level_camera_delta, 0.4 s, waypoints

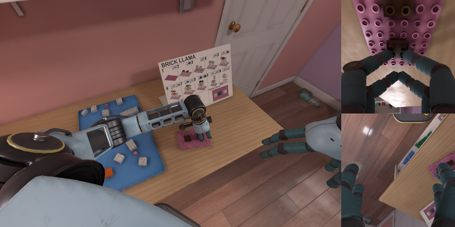R 287 323 118, 0 100 0, -88 0 48, 112, tips 19 -66 131, 19 66 131, -19 66 131, -19 -66 131. L 161 608 352, 34 94 3, -12 1 99, 13, tips 18 14 131, 19 -16 131, -19 -5 128, -19 6 128. Base. Camera 643, 0 79 62, 100 0 0

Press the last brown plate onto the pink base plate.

R500500500i500500500m500500500 L502512500500500500487t500481491i500530484m500518489r500482489 B500500500
